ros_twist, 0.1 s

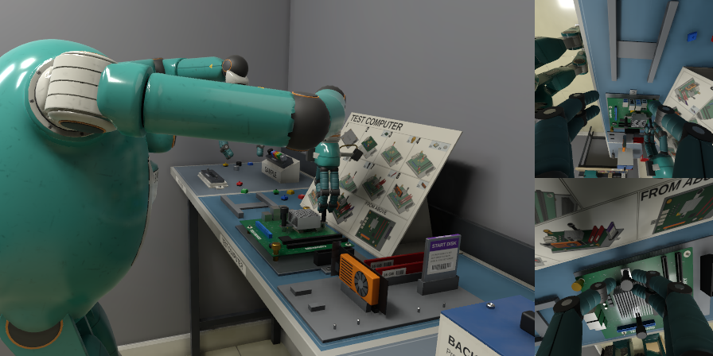R 526 -71 926, 0 -1 -100, -22 -98 1, 21, tips 0 -20 145, 12 18 146, -12 18 146. L 407 166 1013, 0 -38 -93, 100 0 0, 68, tips 0 43 145, 12 -42 147, -12 -42 147. Base. Camera 45 -966 1223, 35 91 -23, 94 -35 2

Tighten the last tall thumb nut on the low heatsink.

right_twist: {linear: {x: -0.004, y: 0.003, z: 0.004}, angular: {x: -0.01, y: 0.01, z: 2.02}}
right_gripper: {position: 0.021}
right_thumb: {thumb_x: 0.000, thumb_y: 0.000, thumb_z: 0.000}
right_index: {index_x: 0.000, index_y: 0.000, index_z: 0.000}
right_middle: {middle_x: 0.000, middle_y: 0.000, middle_z: 0.000}
left_twist: {linear: {x: 0.000, y: 0.000, z: 0.000}, angular: {x: 0.00, y: 0.00, z: 0.00}}
left_gripper: {position: 0.068}
left_thumb: {thumb_x: 0.000, thumb_y: 0.000, thumb_z: 0.000}
left_index: {index_x: 0.000, index_y: 0.000, index_z: 0.000}
left_middle: {middle_x: 0.000, middle_y: 0.000, middle_z: 0.000}
cmd_vel: {linear: {x: 0.000, y: 0.000}, angular: {z: 0.00}}
